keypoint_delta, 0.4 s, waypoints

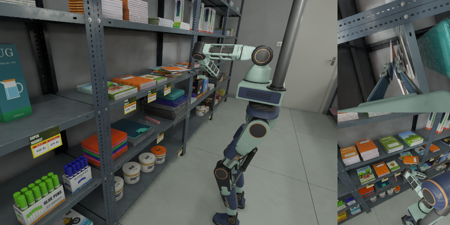R 201 259 1668, -72 -1 70, -1 100 1, 6. Base. Camera 1263, 2 38 93, 100 -5 0

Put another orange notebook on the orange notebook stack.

R529502560462503446461490446 B500500500
